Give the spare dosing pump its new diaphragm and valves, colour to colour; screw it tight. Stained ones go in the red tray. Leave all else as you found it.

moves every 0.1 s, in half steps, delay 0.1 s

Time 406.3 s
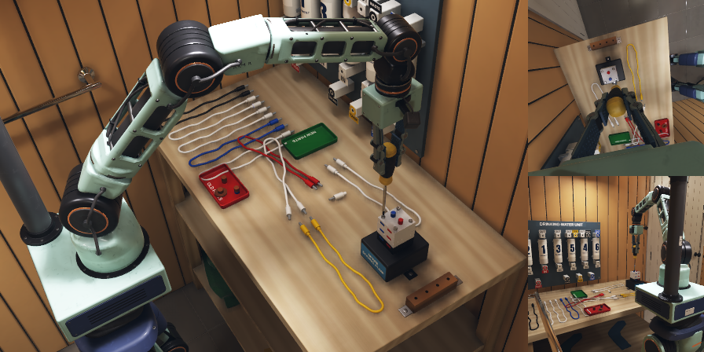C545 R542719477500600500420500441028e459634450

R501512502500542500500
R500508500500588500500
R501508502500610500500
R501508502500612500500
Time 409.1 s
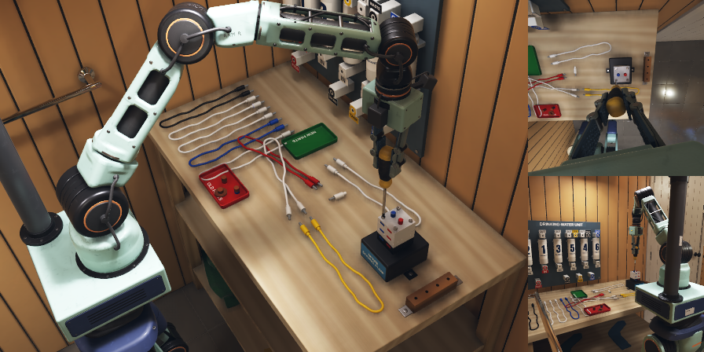C545 R542719478500600500570500428028e454637475

R533462520500486500500
R559486535500466500500
R550502528500434500500
R517502510501408497500
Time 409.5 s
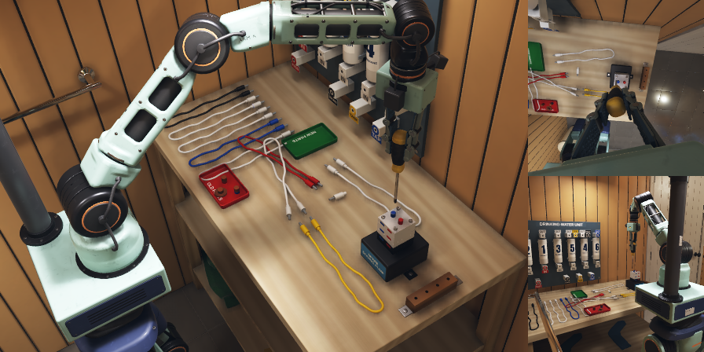C545 R550715483499600500586501449028e463644474

R497496499501396497500
R497498499500396500500
R503502501500394500500
R502500499500392500500
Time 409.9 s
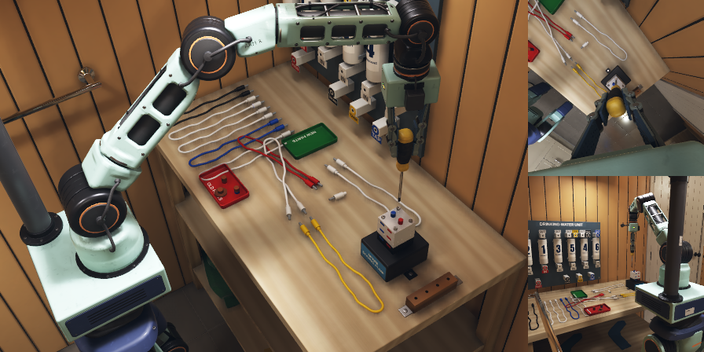C545 R550714483500600500596500526028e463642471

R497498499502394499500
R500500500500394500500
R500500500500394500500
R500500500500392500500
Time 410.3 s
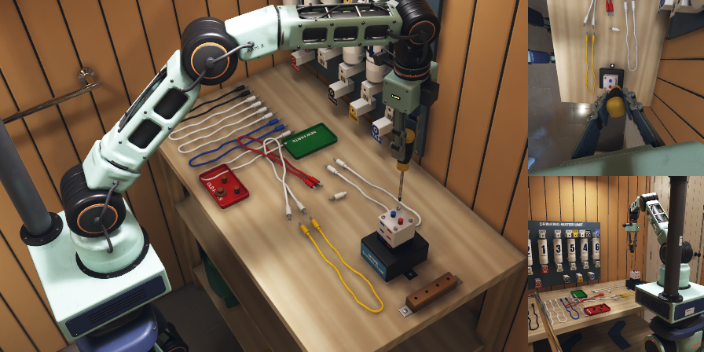C545 R550714483500600500548500588028e464642467

R500500500500394500500
R502500499500394500500
R502500499500394500500
R500498500502394499500
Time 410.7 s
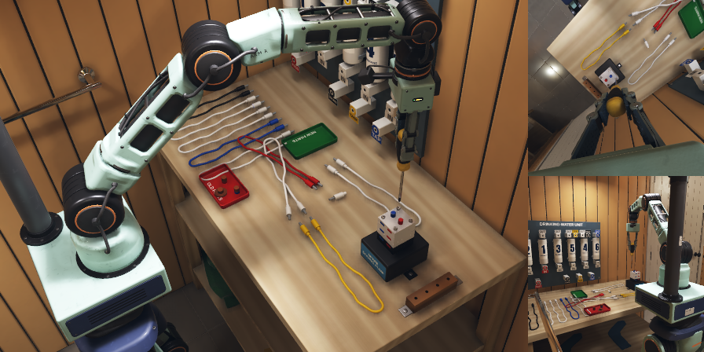C545 R551714483500600500470500595028e465642463

R500498500502394499500
R500500500499392498500
R500500500499394498500
R500500500500394500500
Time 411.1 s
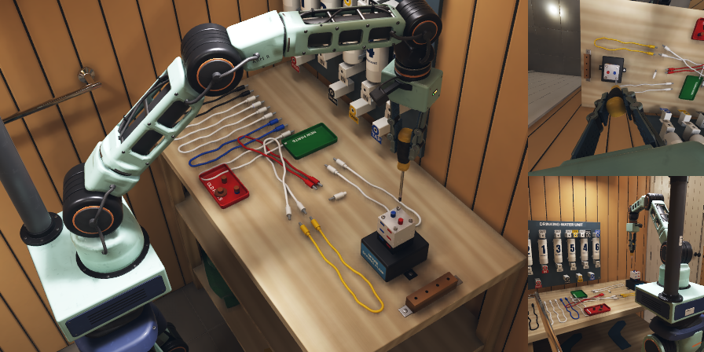C545 R551714483501600500410501545028e465641460

R500500500500394500500
R500504500500394500500
R498502501500394500500
R500502500500392500500
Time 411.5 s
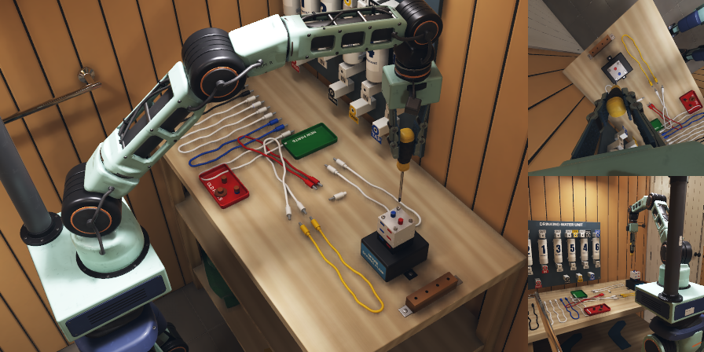C545 R551715483500600500406500466028e466642456

R501504502500394500500
R501504502500394500500
R500504500500394500500
R498502501500400500500
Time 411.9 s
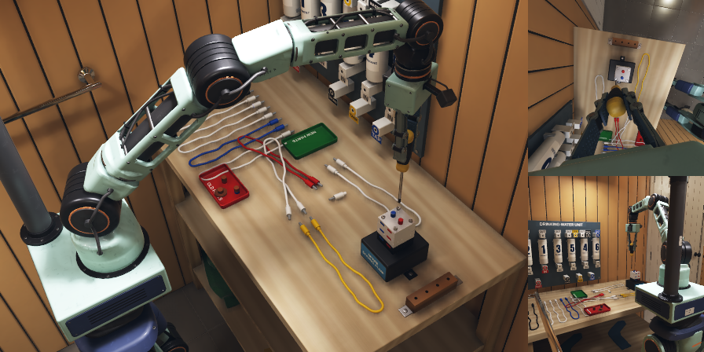C545 R551715483500600500459500409028e468643453

R500502500500438500500
R500500500
hold
hold
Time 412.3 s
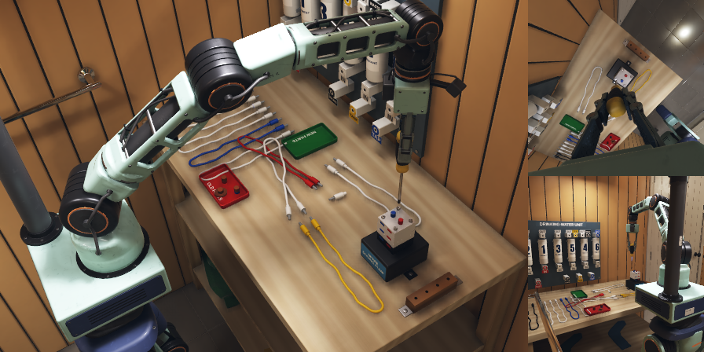C545 R551716483500600500486500401028e468643452

R500508500
R500516500
R499520498
R499520498502506499500
R500512500502544499500
